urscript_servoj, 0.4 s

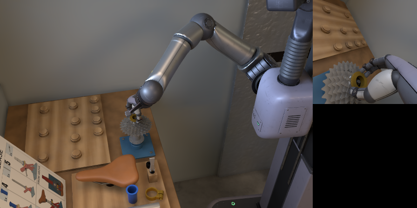R joints 131 12 46 89 -78 -85 125, 537 -81 161, 0 0 -100, 41 -91 0, 32, tips 14 17 105, 20 62 105, 6 63 104, -9 37 47. Torso joints 699. Base. Camera 563 873 1044, -8 -75 -65, -99 11 -1
servoj([2.2792, 0.2117, 0.8113, 1.5462, -1.3613, -1.4845, 2.1740])
rq_move(152)
set_thumb([0.014, 0.017, 0.105])
set_index([0.020, 0.062, 0.105])
set_middle([0.006, 0.063, 0.104])
set_ring([-0.009, 0.037, 0.047])
set_torso([0.699])
set_base([0.000, 0.000, 0.0000])

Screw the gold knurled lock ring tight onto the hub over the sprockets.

servoj([2.1806, 0.0850, 0.7869, 1.2622, -1.1479, -1.7140, 2.4366])
rq_move(146)
set_thumb([0.014, 0.015, 0.105])
set_index([0.020, 0.063, 0.105])
set_middle([0.006, 0.065, 0.104])
